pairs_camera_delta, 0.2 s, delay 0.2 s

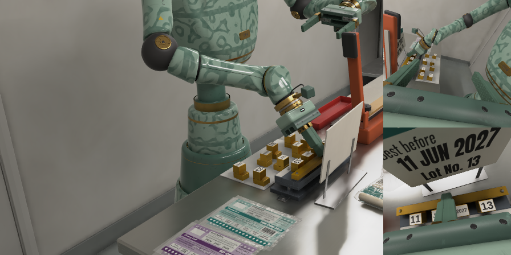R 315 57 1232, 54 83 -14, -67 33 -66, 0. L 379 -282 1467, -71 53 -46, -67 -30 68, 110. Base. Camera 617, -8 -92 -38

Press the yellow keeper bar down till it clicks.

R: position x=-3 y=-7 z=-1 rotation rx=+0.8 ry=-0.4 rz=+0.6 | L: position x=+1 y=+1 z=-2 rotation rx=+0.1 ry=+0.0 rz=+0.1 | base forward=+0 left=+0 turn_left=+0.0
